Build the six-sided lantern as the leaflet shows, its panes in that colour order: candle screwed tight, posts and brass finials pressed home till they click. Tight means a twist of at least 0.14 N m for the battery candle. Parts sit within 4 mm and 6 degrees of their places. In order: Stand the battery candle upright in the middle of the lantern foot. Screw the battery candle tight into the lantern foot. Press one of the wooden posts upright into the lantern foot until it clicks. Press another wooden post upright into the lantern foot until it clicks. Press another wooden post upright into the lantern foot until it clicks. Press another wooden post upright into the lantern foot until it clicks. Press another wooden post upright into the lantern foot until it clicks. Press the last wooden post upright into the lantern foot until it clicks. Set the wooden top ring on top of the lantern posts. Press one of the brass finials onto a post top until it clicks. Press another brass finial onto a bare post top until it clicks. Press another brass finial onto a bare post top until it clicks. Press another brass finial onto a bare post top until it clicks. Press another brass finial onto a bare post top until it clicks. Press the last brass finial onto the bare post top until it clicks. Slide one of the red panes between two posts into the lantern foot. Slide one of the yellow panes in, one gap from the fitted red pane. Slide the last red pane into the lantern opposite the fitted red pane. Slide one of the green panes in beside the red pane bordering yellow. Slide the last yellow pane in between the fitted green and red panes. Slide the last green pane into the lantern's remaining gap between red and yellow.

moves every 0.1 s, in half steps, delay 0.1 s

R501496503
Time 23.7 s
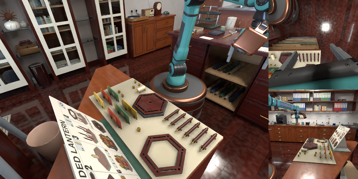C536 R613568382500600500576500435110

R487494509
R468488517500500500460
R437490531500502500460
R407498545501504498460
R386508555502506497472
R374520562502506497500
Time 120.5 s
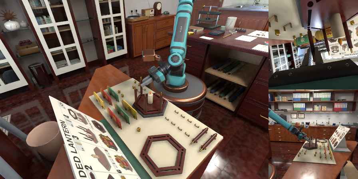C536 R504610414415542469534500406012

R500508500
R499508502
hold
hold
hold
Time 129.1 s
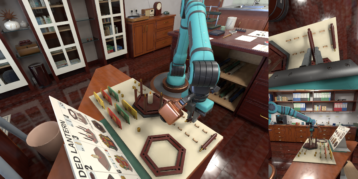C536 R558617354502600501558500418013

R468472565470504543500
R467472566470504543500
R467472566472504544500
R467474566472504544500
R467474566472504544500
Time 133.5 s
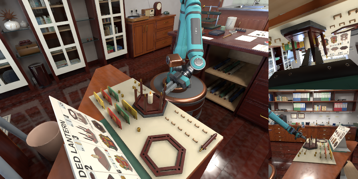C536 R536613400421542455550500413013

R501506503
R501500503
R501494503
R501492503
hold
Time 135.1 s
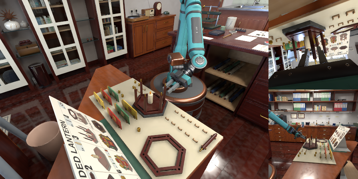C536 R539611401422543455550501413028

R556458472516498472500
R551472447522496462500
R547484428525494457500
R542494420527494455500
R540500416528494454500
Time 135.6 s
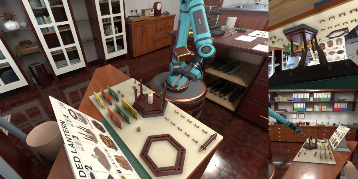C536 R549604396431561460551501414028

R537506417528496454500
R535508416528496454500
R533510416528496454500
R532512418527494455500
R532514418527494455500
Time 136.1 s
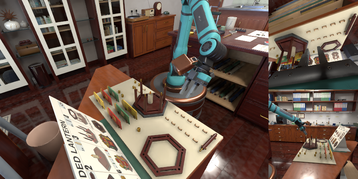C536 R556606379455585473553501415028

R529516419527494455500
R529516419529496455500
R529516419529496455500
R529518419529496455500
R526518419529496455500
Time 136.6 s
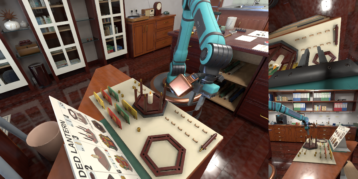C536 R562609363483598490556501417028

R527520422531496456500
R525522421530496457500
R524524423530496457500
R523526424530496457500
R522532429529496459500
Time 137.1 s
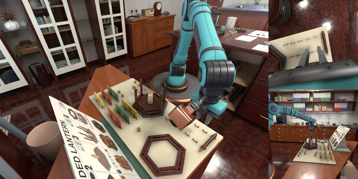C536 R567614346513599510559500419028

R520542436524496466500
R513546451518498476500
R507544471
R503532488504500493500
R501518498
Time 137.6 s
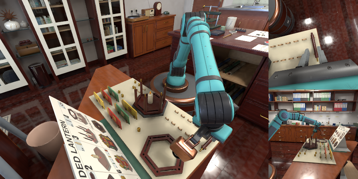C536 R571622334533591525561500420028

hold
hold
hold
hold
R501516503
R501532503
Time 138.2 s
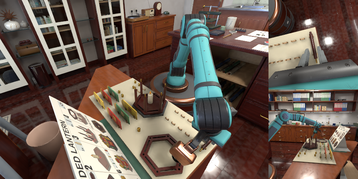C536 R571625334534591526561500420028

R501540503
R499534502
R499524502
R499518502
hold
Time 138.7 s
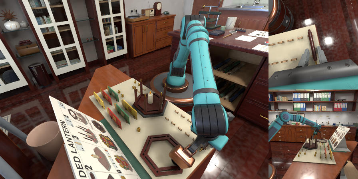C536 R571631334534591526561500420028

R501504503
hold
R501498503500500500472
hold
hold
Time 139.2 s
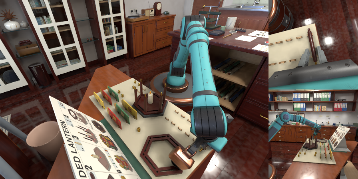C536 R571633334534591526561500420027

R499496502
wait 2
R501474503
R498450506497500501500
R490418520493500507500
R479396536486500517500
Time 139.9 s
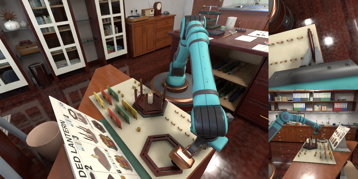C536 R571631334534591526561500420013

R467386555480502527500
R459386571474504536500
R451392583470504540500
R447396590467504543500
R444402595467504543500
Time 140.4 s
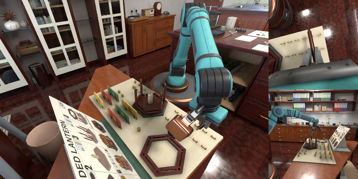C536 R566613342521597515559500420013

R442406598469504544500
R440412604469504544500
R438416607471504545500
R437422612471504545500
R436426614471504545500
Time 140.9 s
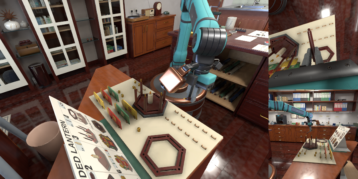C536 R554593362489599492557500418013

R436434618471504545500
R434440621471504545500
R433452626471504545500
R432464627471504545500
R432486627471504545500
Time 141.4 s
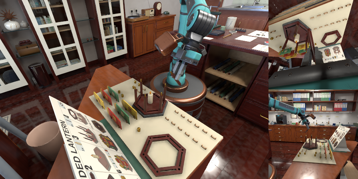C536 R541581385460588474554500416013

R433506626470506547500
R438538615472506546500
R447566601472506546500
R459594578475504546500
R470610557475504543500
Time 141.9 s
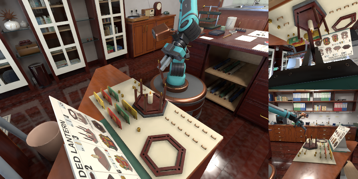C536 R528583408435565461551500414013

R483614534480502535500
R493608519485500524500
R496586509
R500562504497500505500
R501534503
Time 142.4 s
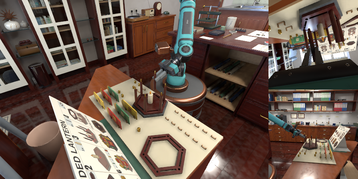C536 R524604416422543455550500413013

hold
R501504503
hold
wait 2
R502500501
R502502501
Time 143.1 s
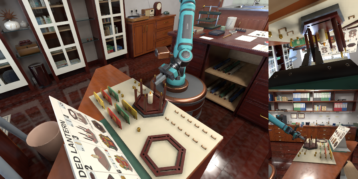C536 R524609416421543455550500413013

R501506503
R501508503
R501510503
R502510501
R500508500
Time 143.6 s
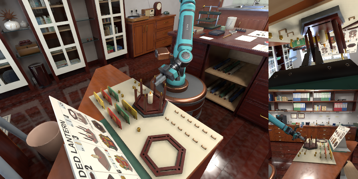C536 R524610416421543455550500413013

R499508502
hold
R501502503
hold
hold
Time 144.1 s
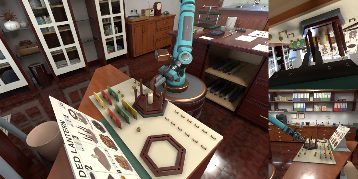C536 R524612416421543455550500413013

hold
hold
R502500501
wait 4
R501504503
R501510503
R501516503
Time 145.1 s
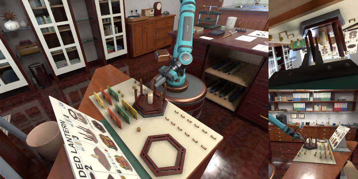C536 R524612416421542455550500413013

R501516503
hold
hold
R501506503
R501500503
R501494503
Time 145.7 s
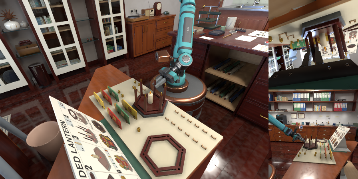C536 R524614416421541455550500413013

R501492503
R501492503
hold
hold
R501492503499500502515
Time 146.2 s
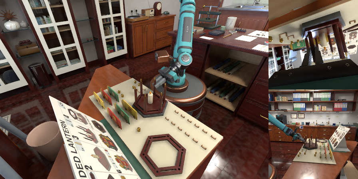C536 R524614416422543455550500413013

hold
hold
hold
R503498502500500500516
R517490511
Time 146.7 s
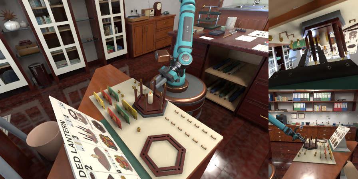C536 R524613416421542455550500413028

R533478519
R546464528
R552448526502502497500
R551422514506506487500
R549402491512510477500
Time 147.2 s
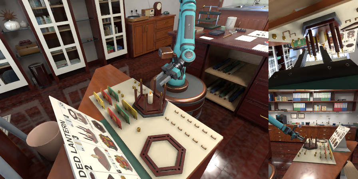C536 R530609419421542455550500413044

R537398455516514468500
R522408421519514463500
R506430392519516460500
R494450377517516459500
R483468368517516459500
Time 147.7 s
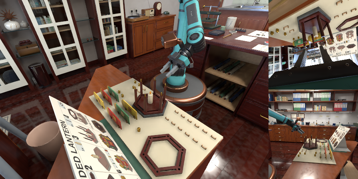C536 R536591410428561467542500409044

R476484363515516458500
R472498363515516458500
R470512362514516457500
R468524365514518457500
R467534367511518457500
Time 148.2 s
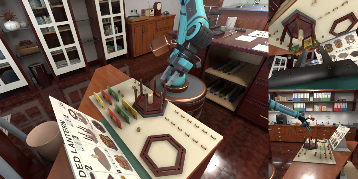C536 R532589383446582482531500405044

R467546371511518457500
R468558377509516456500
R469574385509516456500
R473590394508516455500
R478604409507516457500
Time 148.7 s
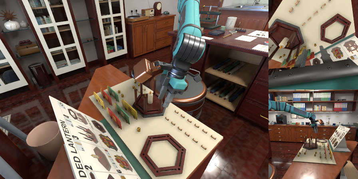C536 R525598358472596495520500402044

R483616427506516458500
R489614450503512466500
R495604471502510475500
R499580487
R499554497
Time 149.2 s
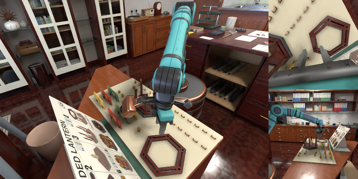C536 R522620344497600500511500401044

R499530502
R499512502
hold
hold
hold
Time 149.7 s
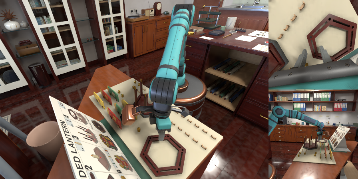C536 R522627343500600500509500400044

R501498503
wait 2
R501512503
R501526503
R499532502
R499530502
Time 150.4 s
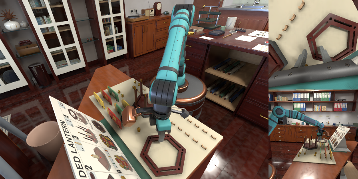C536 R522630343500600500509500400044

R499522502
R501516503
hold
hold
hold
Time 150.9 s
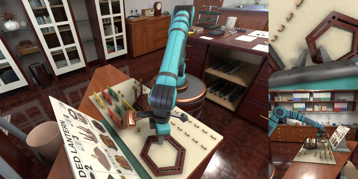C536 R522635343500600500509500400044

R499498502500500500460
R499496502500500500460
R499496502500500500460
R501496503500500500475
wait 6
R499496502
hold
hold
R499476502
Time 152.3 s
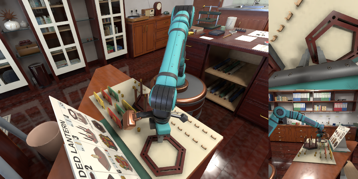C536 R522635343500600500509501400025

R498452503
R499418509
R499394516
R498378529
R497372546
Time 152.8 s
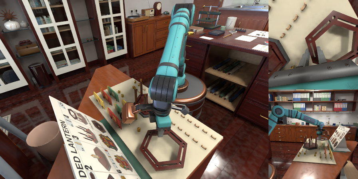C536 R522623344500600501509501400025

R493374567498498499500
R492384586
R489398602
R490412615
R488428626
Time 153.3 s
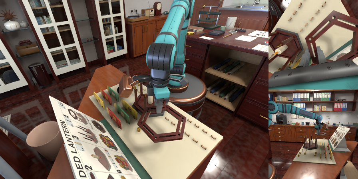C536 R521601358500600500510500401025

R486440632502500501500
R488452637
R485462641
R486474643
R485484645500498500500
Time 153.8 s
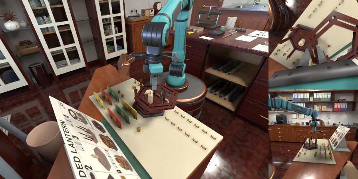C536 R518591384500600500510500401025

R485496645
R486504639
R490518619
R492530593
R495534559
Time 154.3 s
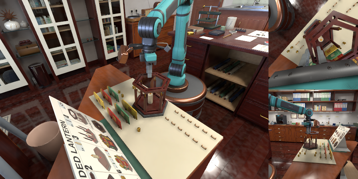C536 R516591410500600500511500401025

R498532529
R500520512
R501510503
R501504503
hold
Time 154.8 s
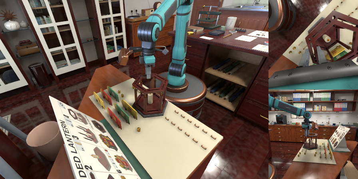C536 R515597415500600500511501401025

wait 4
R502498501
R503498499
hold
hold
hold
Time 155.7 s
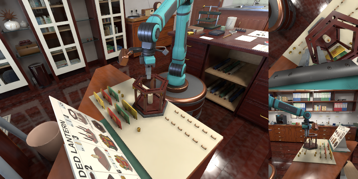C536 R515597415500600500511500401025

hold
R501500503
R499502502
R500506500
R500508500
R502510501
R501508503
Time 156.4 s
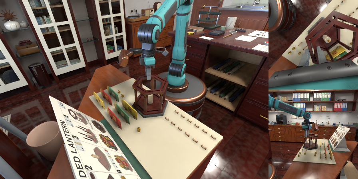C536 R515599415500600500511500401025

R501510503
R501510503
R502514501
R502514501
R502514501
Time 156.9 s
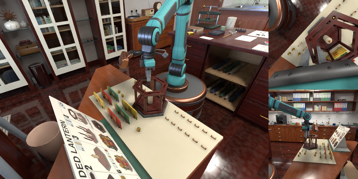C536 R515601415500600500511501401025

R501512503
R501508503
hold
hold
hold
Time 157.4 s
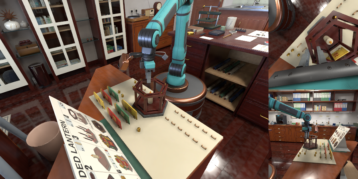C536 R515604415500600500511500401025

R500500500500500500519
hold
hold
hold
R501486503
R501466503
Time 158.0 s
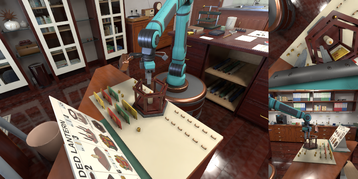C536 R515604415500600500511500401044

R499440494
R495418478500502500500
R489414447500502500488
R480422413500504500500
R472444384500506500500
